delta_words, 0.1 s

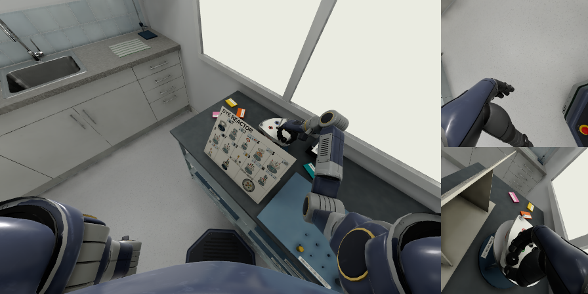R 314 590 454, 0 100 0, -58 0 82, 26, tips 15 26 124, 24 67 125, 6 68 125, -10 40 66, -21 39 59. L -467 976 -58, 43 81 -40, 71 -57 -41, 96, tips 15 12 123, 21 -106 124, 4 -106 125, -13 -107 122, -28 -104 102. Base. Camera 1570, 0 82 57, 100 0 0

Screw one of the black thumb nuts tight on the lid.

R right 1 tipaway 0 close 8t500504500i500496500m500495500r500500501l500500500 L right 0 B500500500
